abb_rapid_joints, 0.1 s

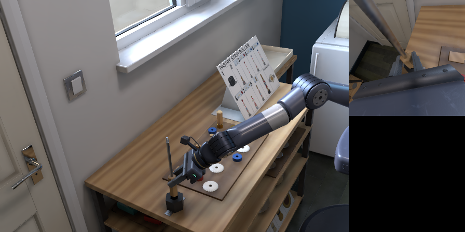R joints -56 73 29 -35 36 47, 583 632 126, 67 38 -64, 49 -87 0, 28. Torso joints 482. Base. Camera -27 1391 984, 51 -68 -53, -83 -56 -9
MoveAbsJ [-55.6,73.2,29.1,-35.2,35.9,47.0], vmax, fine, tool0;
g_MoveTo 27.8;
Set_torso [482.3];
Set_base [0.0,0.0,0.0];

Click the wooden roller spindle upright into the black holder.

MoveAbsJ [-55.5,74.5,29.1,-36.2,34.7,48.2], vmax, fine, tool0;
g_MoveTo 0.3;
